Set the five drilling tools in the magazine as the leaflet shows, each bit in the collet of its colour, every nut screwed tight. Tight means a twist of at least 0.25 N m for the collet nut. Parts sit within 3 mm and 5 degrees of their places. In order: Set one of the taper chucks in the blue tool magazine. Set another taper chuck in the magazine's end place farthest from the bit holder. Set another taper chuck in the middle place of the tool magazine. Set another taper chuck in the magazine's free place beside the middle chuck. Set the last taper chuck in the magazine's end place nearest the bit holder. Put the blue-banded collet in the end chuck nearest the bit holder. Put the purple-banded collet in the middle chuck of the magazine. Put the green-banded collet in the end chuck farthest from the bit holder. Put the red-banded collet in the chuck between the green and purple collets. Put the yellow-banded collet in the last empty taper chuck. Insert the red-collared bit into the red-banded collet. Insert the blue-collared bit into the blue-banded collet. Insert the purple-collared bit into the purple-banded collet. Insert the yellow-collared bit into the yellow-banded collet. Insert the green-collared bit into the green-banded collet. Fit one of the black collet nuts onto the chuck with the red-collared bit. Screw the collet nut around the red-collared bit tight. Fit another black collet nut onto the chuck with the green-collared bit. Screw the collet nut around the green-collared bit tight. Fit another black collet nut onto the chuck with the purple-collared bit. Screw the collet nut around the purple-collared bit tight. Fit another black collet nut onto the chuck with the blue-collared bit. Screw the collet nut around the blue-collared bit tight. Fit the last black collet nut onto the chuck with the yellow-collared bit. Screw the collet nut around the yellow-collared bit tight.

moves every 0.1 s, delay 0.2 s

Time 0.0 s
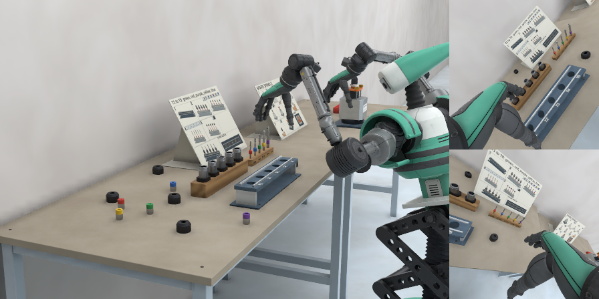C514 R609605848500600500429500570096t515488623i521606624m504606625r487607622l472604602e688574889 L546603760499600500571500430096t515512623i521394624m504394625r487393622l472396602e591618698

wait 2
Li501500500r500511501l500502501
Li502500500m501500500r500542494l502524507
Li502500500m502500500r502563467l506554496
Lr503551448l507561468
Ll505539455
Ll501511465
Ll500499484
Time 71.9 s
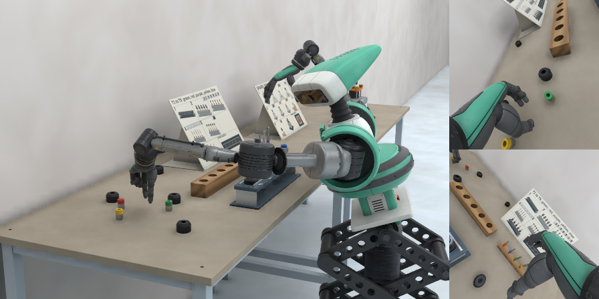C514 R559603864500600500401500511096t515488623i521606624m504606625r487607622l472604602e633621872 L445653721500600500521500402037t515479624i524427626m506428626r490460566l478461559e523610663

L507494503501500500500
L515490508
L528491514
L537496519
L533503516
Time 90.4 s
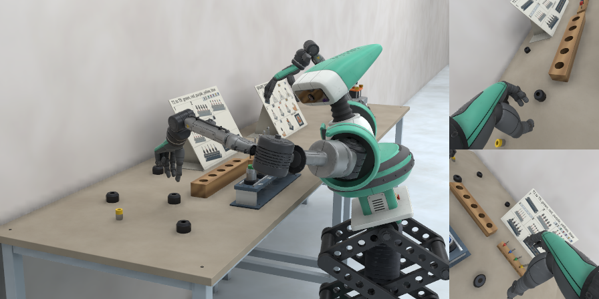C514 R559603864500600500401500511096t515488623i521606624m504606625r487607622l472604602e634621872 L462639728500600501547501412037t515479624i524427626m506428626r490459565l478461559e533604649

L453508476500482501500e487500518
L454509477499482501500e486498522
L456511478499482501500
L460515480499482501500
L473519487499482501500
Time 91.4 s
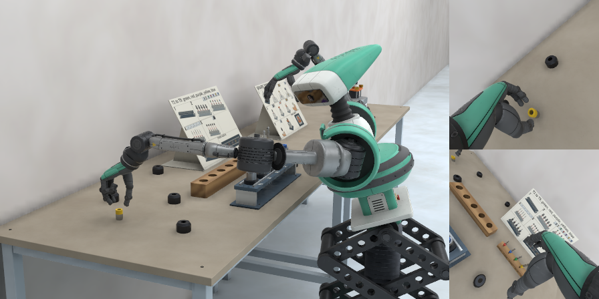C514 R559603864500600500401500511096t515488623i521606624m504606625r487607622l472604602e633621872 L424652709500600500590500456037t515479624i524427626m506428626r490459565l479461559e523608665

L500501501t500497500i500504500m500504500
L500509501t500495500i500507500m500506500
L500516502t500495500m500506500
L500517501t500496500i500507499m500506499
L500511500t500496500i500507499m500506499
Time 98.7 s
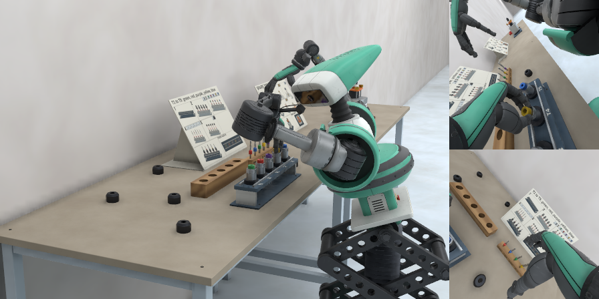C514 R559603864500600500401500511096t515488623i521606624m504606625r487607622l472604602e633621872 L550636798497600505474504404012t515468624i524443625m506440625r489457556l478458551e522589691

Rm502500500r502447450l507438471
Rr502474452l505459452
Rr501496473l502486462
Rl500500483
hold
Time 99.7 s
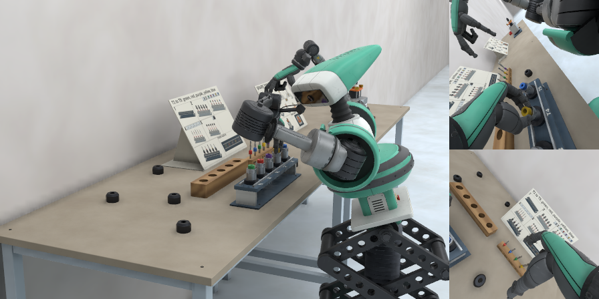C514 R559603864500600500401500511096t515488623i523606624m506606625r490540567l479539560e633621872 L550636798497600505474504404014t515470624i524442625m506439626r489457556l478458551e522590691

L500489500500501500500t500503500i500497500m500497500
L499478496500498500500t500508500i500490500m500491500r500500503l501502502
L497468488500491500500t500513500i500485500m500486499r500501504l500501503
L496464476500487499500t500517500i500481500m501483499r501503505l501502505e513481473
L493470463499486499500t500513500i500485500m501486500r500502505l500501503e515485462
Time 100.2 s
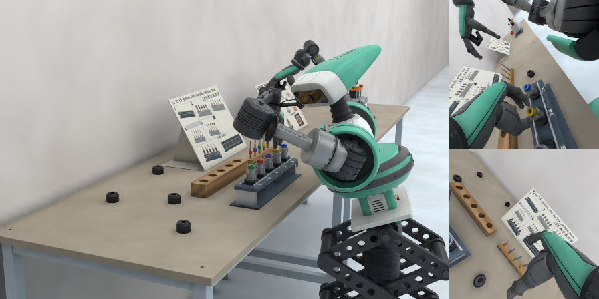C514 R559603864500600500401500511096t515488623i523606624m506606625r490540566l479539560e633621872 L550630797496600505477504403028t515475624i524434625m506432626r489457558l478459552e523588690

L490478455499486500500r500500504e516493454
L488486451499485499500r500499503l500500502e517500451
L488491449499485499500r500500502e519506450
L489493448499486499500r500500502e522510450
L489494447499486499500l501500502e524515453
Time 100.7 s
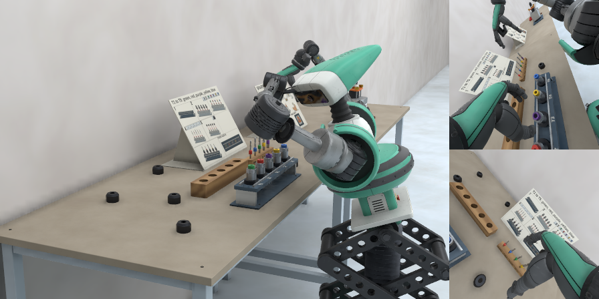C514 R559603864500600500401500511096t515488623i523606624m506606625r490540566l479539560e633621872 L544617775496600504504504400060t515491624i524416625m506416625r490459564l478460557e530583669

L488493448498486499500r500500501e526516456
L488494448498486499500e528518460
L488494448498485500500l500501501e529521463
L488494448499485500500e531523467
L488494448499486499500e531524471
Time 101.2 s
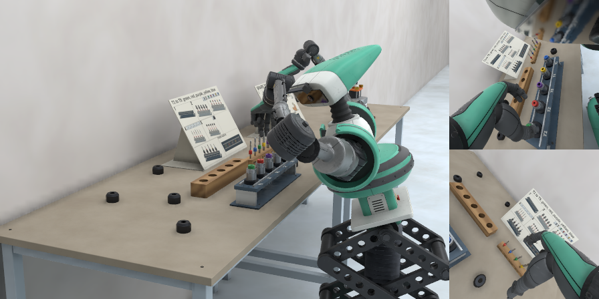C514 R559603864500600500401500511096t515488623i523606624m506606625r490540566l479539560e633621872 L538614748496600503531504405060t515491624i524416625m507416625r490459566l479460559e544591644

L488494448498486499500
L488494448498486499500
L487495447499485499500
L487495447499485499500
L487495447498485499500
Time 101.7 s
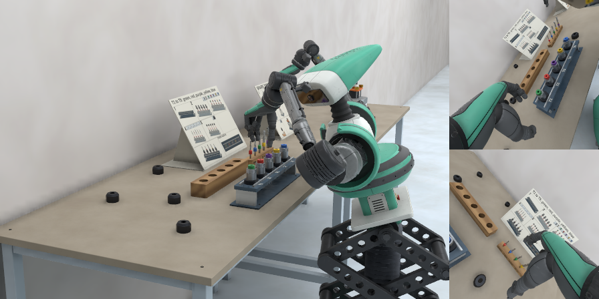C514 R559603864500600500401500511096t515488623i523606624m506606625r490540566l479539560e633621872 L531611720497600501555503417060t515491624i524416625m507416625r490459566l478461560e560604628

L487494448498486499500
L488494448499486499500
L488494447499485499500
L487494447498485499500
L487494448498485499500
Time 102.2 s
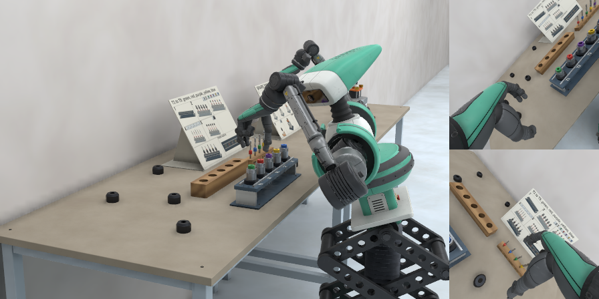C514 R559603864500600500401500511096t515488623i523606624m506606625r490540566l479539560e633621872 L524607692498600501576502435060t515491624i524416625m507416625r490459566l478461560e574616622

L487495448499486500500
L488495449499486500500
L490495456499485499500
L492496467499485499500
L494498479499488500500
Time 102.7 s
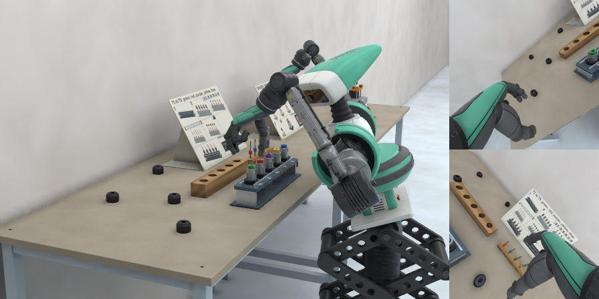C514 R559603864500600500401500511096t515488623i523606624m506606625r490540566l479539560e633621872 L518604665499600501590501457060t515491624i524416625m507416625r490459566l478461560e581621621

L497499491
hold
hold
hold
hold
R499501498499500500500
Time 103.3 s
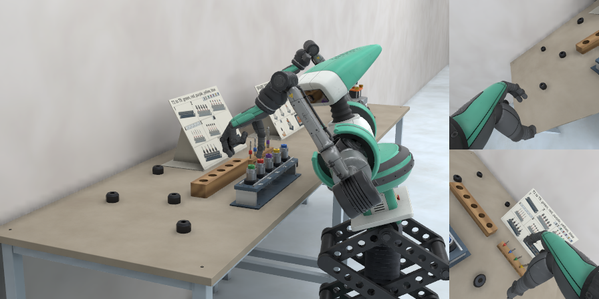C514 R559603864500600500401500511096t515488623i523606624m506606625r490540566l479539560e633621872 L516603658499600500595501470060t515491624i524416625m507416625r490459566l478461560e582621621

R498503495496499499500
R496505491493499498500
R495506488491499498500
R494508484488499497500
R493510480485499496500
R493510476482500494500
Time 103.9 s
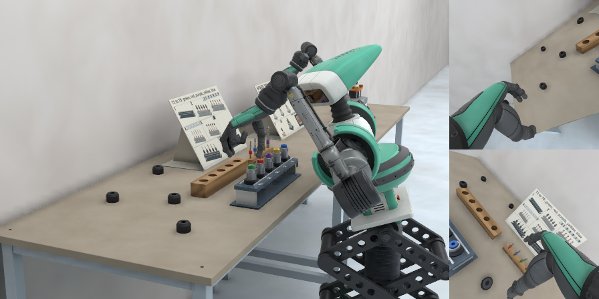C514 R557605860502600491400503509096t515488623i523606624m506606625r490540566l479539560e633621872 L516603658499600500595501470060t515491624i524416625m507416625r490459566l478461560e582621621

R493510473479501493500e503497499
R494509470475501492500e505497498 Le497500499
R495507468472502490500e505497498
R494506467469504486500e502497498
R493500467467506484500e502495499
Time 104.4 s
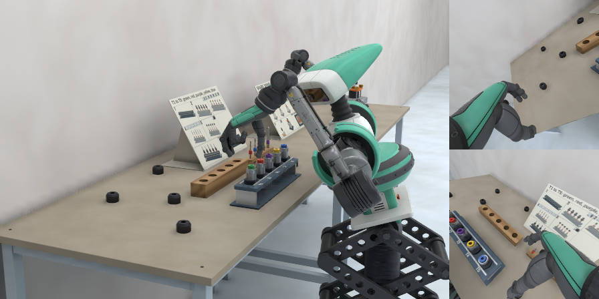C514 R554610845513590457402517506096t515488623i523606624m506606625r490540566l479539560e634620872 L516603658499600500595501470060t515491624i524416625m507416625r490459566l478461560e582621621

R493497469464507481500e502496499
R493492472462509478500e502496499
R490489477460511473500e501495499
R485486483458512469500e501493499
R479485490457513466500e501493499
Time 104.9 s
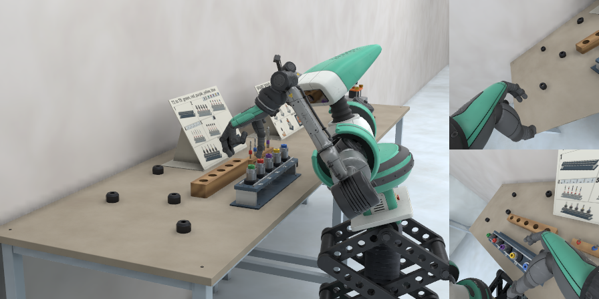C514 R551608826527540412412548495096t515488623i523606624m506606625r490540566l479539560e635618872 L516603658499600500595501470060t515491624i524416625m507416625r490459566l478461560e582622621

R473486500456515462500e500493499
R467490510455515458500e501491499
R463497519454515456500e500490499
R460506527453514455500e498492500
R460512532453513455500e498493500
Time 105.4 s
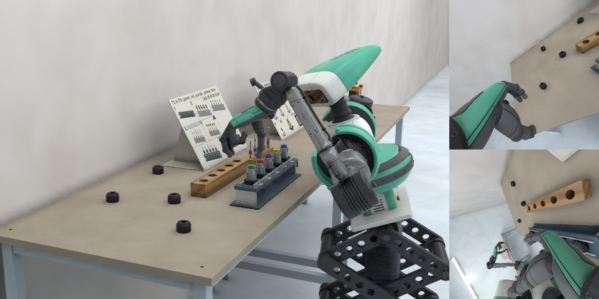C514 R537598823499453412452577459096t515488623i523606624m506606625r490540566l479539560e635614872 L516603658499600500595501470060t515491624i524416625m507416625r490459566l478461560e581622621

R464517533453511457500e499491499
R468521530453509460500e500492499
R471521527453508464500e499495500
R474519523454508465500e501494499
R475519518455508463500e502494499
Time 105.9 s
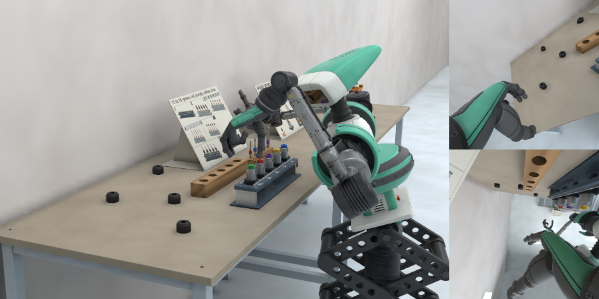C514 R515604841432430478490538408096t515488623i523606624m506606625r490540566l479539560e634610872 L516604658499600500595501470060t515491624i524416625m507416625r490459566l478461560e581622621

R476520512457508461500e502493498
R481518508462507462500e502491498
R488520506468507464500e503493498
R494515507473508467500e503492498
R500514508476510469500e502491497
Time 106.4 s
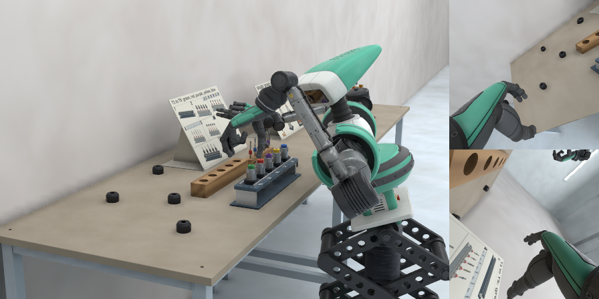C514 R500617853404495526477468408096t515488623i523606624m506606625r490540566l479539560e634607871 L516604658499600500595501470060t515491624i524416625m507416625r490459566l478461560e581622621

R504512509477512471500e501491498
R508511509478513472500e501491498
R512507511479516475500e501492498
R516507508479516477500e501492497
R517503509480518479500e501492497
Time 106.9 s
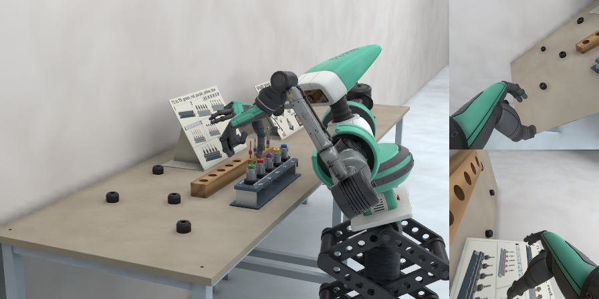C514 R501628858425559530438454436096t515488623i523606624m506606625r490540566l479539560e634602870 L516603658499600500595501470060t515491624i524416625m507416625r490459566l478461560e582622621

R518501508482519480500e500492498
R519499507483519482500
R520498506485518484500
R519497504487518486500
R518496503489517487500
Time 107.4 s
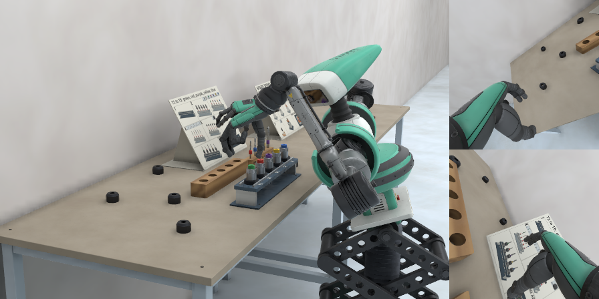C514 R511631861464591521408468477096t515488623i523606624m506606625r490540566l479539560e635598869 L516603658499600500595501470060t515491624i524416625m507416625r490459566l478461560e582622621

R517496502490516489500
R516496502491515490500e499497499
R514495501493513492500e498499500
R512495500495511493500e499499500
R510496500496509494500e499498500
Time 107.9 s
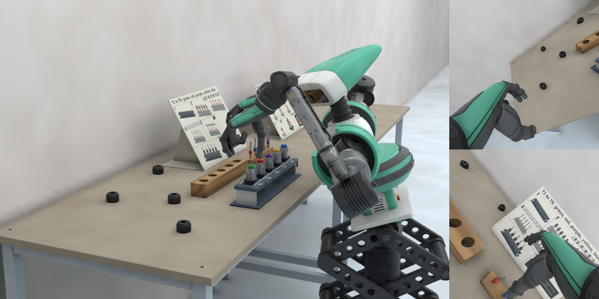C514 R521630862487599509401487509096t515488623i523606624m506606625r490540566l479539560e635595868 L516603658499600500595501470060t515491624i524416625m507416625r490459566l478461560e582622621

R508497500496507495500e499498500
R506498500498505497500e500498499
R504499500499503498500
hold
hold
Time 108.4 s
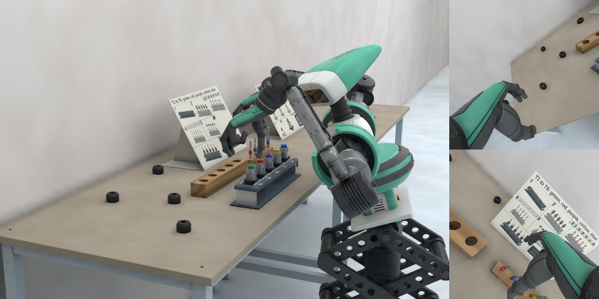C514 R528628862499600500404499528096t515488623i523606624m506606625r490540566l479539560e635594867 L516603658499600500595501470060t515491624i524416625m507416625r490459566l478461560e582622621

hold
hold
hold
R500500501
hold
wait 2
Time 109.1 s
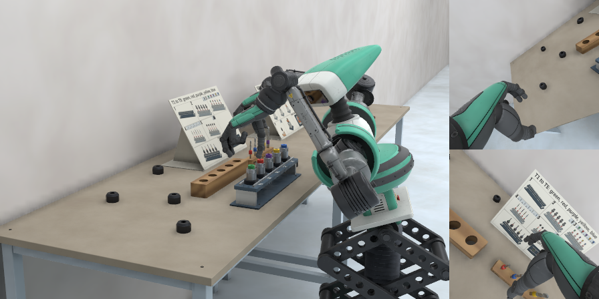C514 R528628862500600500404500529096t515488623i523606624m506606625r490540566l479539560e635594867 L516603658499600500595501470060t515491624i524416625m507416625r490459566l478461560e581622621

R500501500500493501500t500505501i500492501m500495500
R501502500500487501500t500510501i500486501m500489500
R500504500500484500500t500511501i501486501m500488500
R500506501500484500500t500513500i501489500m500488500
R500507501500484500500t500512500i500489500m500488500
R500507500500484500500t500512500i500489500m500488500
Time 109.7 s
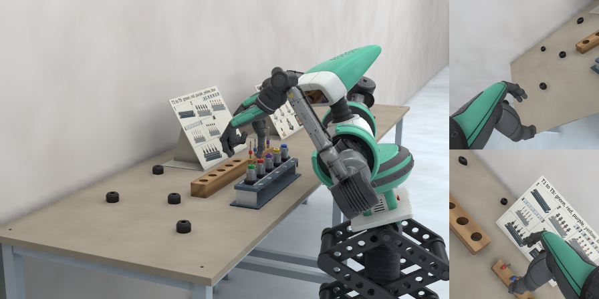C514 R528629862500600500401500514082t515497624i523592626m506597625r490540566l479539560e635597868 L516603658499600500595501470060t515491624i524416625m507416625r490459566l478461560e581622621

R500509500500484500500t500513500i500489500m500488500
R500512501500486500500t500512500i500488500m500488500
R501524501500491500500t500510500i500489500m500488500
R501534500t500509500i500494500m500495500
R501530500t500502500i500497500m500495500
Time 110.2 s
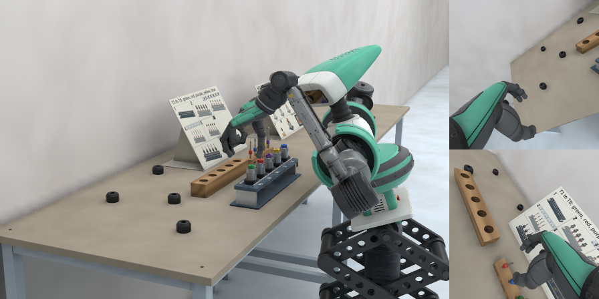C514 R528634863500600500401500485045t515516624i524575626m506578625r490540566l479539560e634602870 L516603658499600500595501470060t515491624i524416625m507416625r490459566l478461560e581622621

R500520500t500503500m500497500
R500510500t500501500i500498500m500498500
Rt500507499i499496499m500497499r500500498l500501498
Rt500501500i500500499m500499500r500500499l500501500
Rt500501500i500501500r500500501
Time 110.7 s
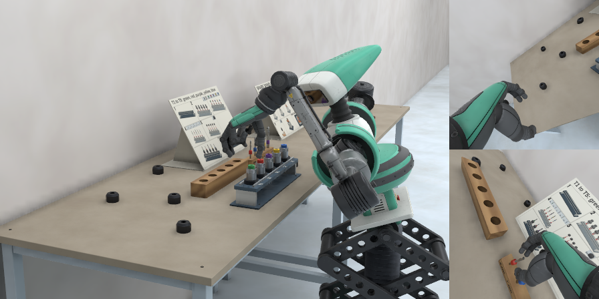C514 R528647863500600500402500482030t515523624i524568626m506569625r490540566l479539560e636601869 L516603658499600500595501470060t515491624i524416625m507416625r490459566l478461560e581622621

R500501500t500501500i500498500m500498500r500500501l500500501
R500509498t500504500m500495500
R501518496i500496500
R501518497t500504500i500496500m500495500
R500512499t500504500m500495500
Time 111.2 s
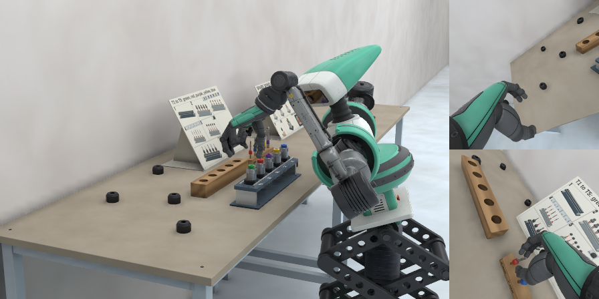C514 R528650862500600500402500482021t515528624i523564625m506565625r490540566l479539560e636601869 L516603658499600500595501470060t515491624i524416625m507416625r490459566l478461560e581622621

R500506500i500496500m500495500
R500502500t500504500i500496500m500495500
Rt500504500i500496500m500495500
Rt500504500i500496500m500495500
Rt500499500i500496500m500495500
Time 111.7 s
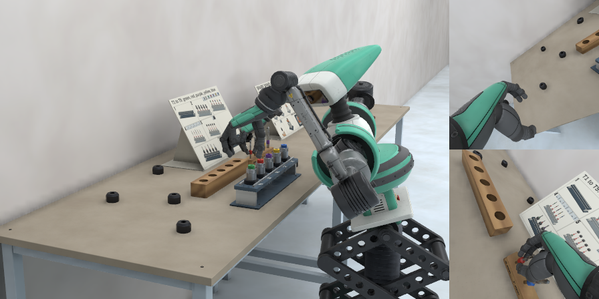C514 R528654862500600500402500482010t515533624i523559625m506558625r490540566l479539560e636601869 L516603658499600500595501470060t515491624i524416625m507416625r490459566l478461560e581622621

Rt500503499i500499500m500499499
R500499500t500508498i499499499m500498498r500500498l500500498
R500492500t501513496i499498498m500497497r500500497
R500484500i499496498r500500497l501500497
R500474500i499494498m500494497r500500497
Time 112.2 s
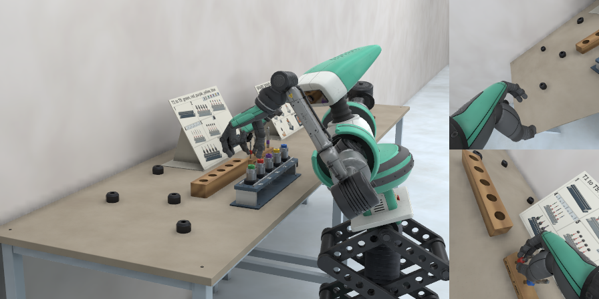C514 R528654862500600500402500482006t515535624i523557625m506555625r490540565l478539559e636601869 L516603658499600500595501470060t515491624i524416625m507416625r490459566l478461560e581622621

R500467497499499500500r500500497l501501497
R501466484499492500500r500500497
R502470469500486499500t500510497m499494498r500500497l500500498
R502478458500482499500r500501497l500500498
R502485452500482500500
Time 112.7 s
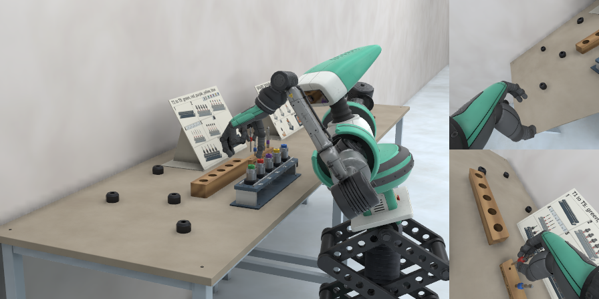C514 R528641859500600499403499477005t516536624i523557625m507555625r490540561l479540555e635602870 L516603658499600500595501470060t515491624i524416625m507416625r490459566l478461560e581622621

R503489449500482500500r500501498l500501498
R503490449499482500500
R503490449499481500500
R502490449499482499500m500496498r499501499l500501499e440545503
R502489449500482499500e438538497
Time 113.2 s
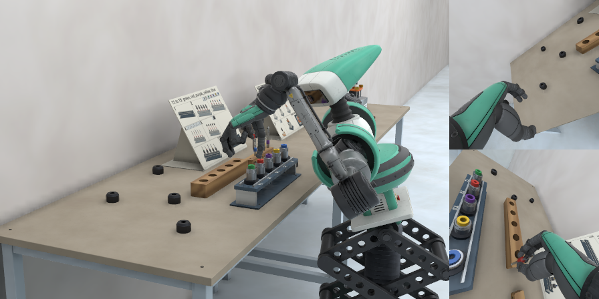C514 R530631831500600500417500444005t516536624i523557625m506554625r490541557l478541552e623613875 L516603658499600500595501470060t515491624i524416625m507416625r490459566l478461560e581622621

R503489449500482500500
R503490449500482500500r500501499l500500499
R503489449500482500500
R503489449499481500500
R503489449499481500500
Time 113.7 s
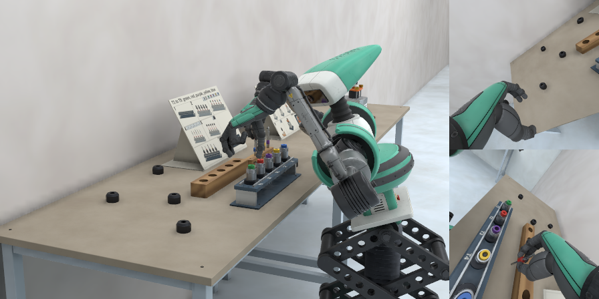C514 R531626804500600500440500420005t516536624i523557625m506555625r490542556l478542551e592630872 L516603658499600500595501470060t515491624i524416625m507416625r490459566l478461560e581622621

R503489449499482500500
R503490450500482500500
R503490451499482500500
R502492454499482500500
R502499466499483500500
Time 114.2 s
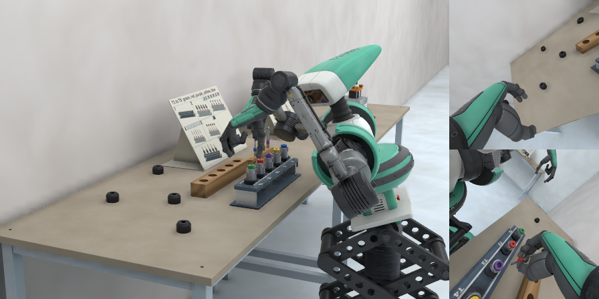C514 R532620777500600501472501404005t516536624i523557625m506555625r490543556l478542551e564629858 L516603658499600500595501470060t515491624i524416625m507416625r490459566l478461560e581622621

R502505478499484500500
R501505490499490500500
hold
hold
hold
